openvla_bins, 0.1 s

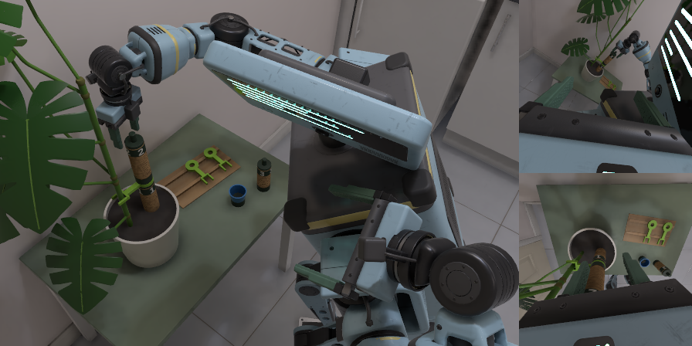R -330 -95 1172, -5 64 77, 41 -69 60, 61. L 86 79 649, -67 -15 72, 42 -88 21, 110. Base. Camera 1226, 2 -64 -77

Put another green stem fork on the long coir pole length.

130 125 134 128 117 119 140 128 128 128 128 128 128 255 128 128 128
